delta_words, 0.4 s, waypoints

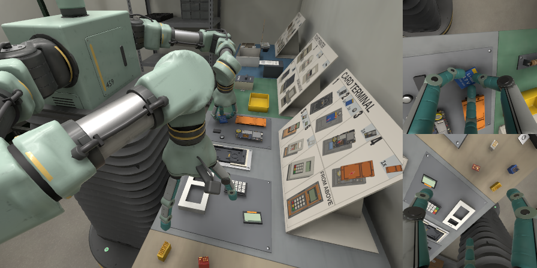R -28 350 268, 0 100 0, -100 0 9, 142, tips 0 -82 147, 71 41 147, -71 41 147. L 77 460 748, -1 96 28, -18 -28 95, 22, tips 0 14 143, 20 -7 146, -20 -7 146. Base. Camera 486, -2 60 80, 100 3 0

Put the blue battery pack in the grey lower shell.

R right 0 L left 1 up 16 near 2 close 16t500499499i488502496m512502495 B500500500
